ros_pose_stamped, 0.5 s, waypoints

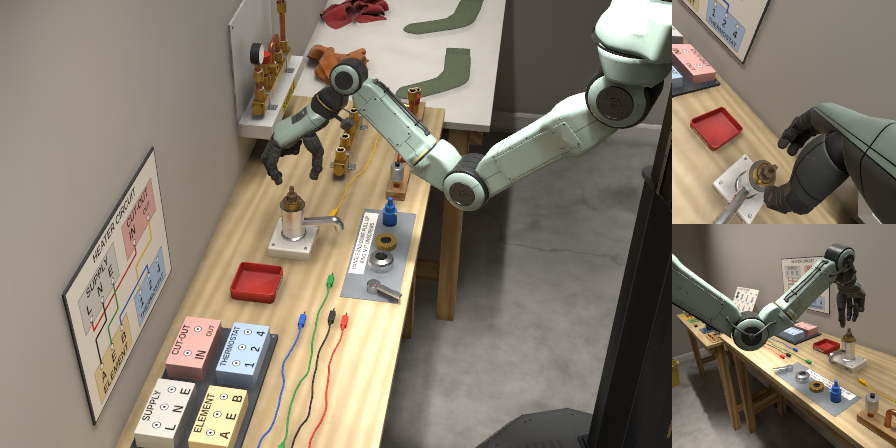R 642 -360 203, -1 0 -100, 99 -11 -1, 60, tips 19 17 149, 30 95 150, 8 96 150, -13 48 79. Base. Camera 866 1448 1471, -14 -78 -61, -98 18 -1
pose: {position: {x: 0.6416, y: -0.3596, z: 0.2031}, orientation: {x: -0.746, y: -0.666, z: 0.001, w: 0.004}}
gripper: {position: 0.0597}
thumb: {thumb_x: 0.0193, thumb_y: 0.0168, thumb_z: 0.1485}
index: {index_x: 0.0304, index_y: 0.0955, index_z: 0.1500}
middle: {middle_x: 0.0084, middle_y: 0.0956, middle_z: 0.1498}
ring: {ring_x: -0.0133, ring_y: 0.0483, ring_z: 0.0792}
base: {forward: 0.0000, left: 0.0000, turn_left: 0.000}

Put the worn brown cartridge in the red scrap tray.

pose: {position: {x: 0.6525, y: -0.3624, z: 0.1504}, orientation: {x: -0.744, y: -0.668, z: -0.001, w: -0.002}}
thumb: {thumb_x: 0.0193, thumb_y: 0.0164, thumb_z: 0.1486}
index: {index_x: 0.0304, index_y: 0.0965, index_z: 0.1500}
middle: {middle_x: 0.0084, middle_y: 0.0963, middle_z: 0.1498}
ring: {ring_x: -0.0133, ring_y: 0.0483, ring_z: 0.0793}
base: {forward: -0.0001, left: 0.0000, turn_left: 0.000}
